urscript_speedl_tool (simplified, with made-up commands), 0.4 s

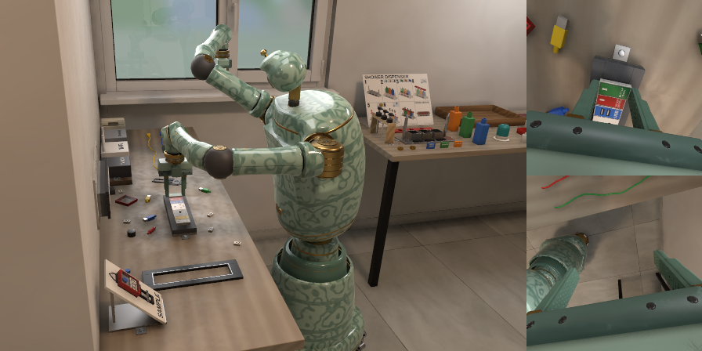R -159 494 2078, 0 100 0, -29 0 96, 110. L -266 742 1517, -1 100 0, 96 1 29, 44. Base. Camera 789, 2 40 92, 100 -5 0

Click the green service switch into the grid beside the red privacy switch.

right: speedl(in_tool([0.000, 0.000, 0.000, 0.00, 0.00, 0.00]), a=5)
right: rq_move(0)
left: speedl(in_tool([0.000, -0.002, 0.034, 0.00, 0.00, 0.00]), a=5)
left: rq_move(172)
set_base([0.000, 0.000, 0.000])
